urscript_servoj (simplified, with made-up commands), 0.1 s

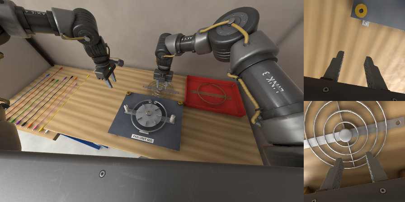R joints 103 -5 -127 68 -58 27 -4, 597 -40 78, -1 0 -100, -18 -98 0, 44. L joints 114 31 -119 103 -70 17 59, 532 255 162, 0 0 -100, -98 18 -1, 40. Torso joints 748. Base. Head 3 55. Camera 122 4 583, 57 3 -82, 5 -100 0
right: servoj([1.8046, -0.0870, -2.2206, 1.1834, -1.0192, 0.4685, -0.0677])
right: rq_move(152)
left: servoj([1.9982, 0.5481, -2.0724, 1.7967, -1.2234, 0.2900, 1.0283])
left: rq_move(162)
set_torso([0.748])
set_base([0.000, 0.000, 0.0000])
set_head([0.0516, 0.9616])

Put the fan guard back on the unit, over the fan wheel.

right: servoj([1.7073, -0.1759, -2.2513, 0.8934, -1.0675, 0.5325, -0.2306])
left: servoj([2.0008, 0.5471, -2.0716, 1.7994, -1.2243, 0.2905, 1.0272])
set_torso([0.747])
set_base([0.000, 0.000, 0.0001])
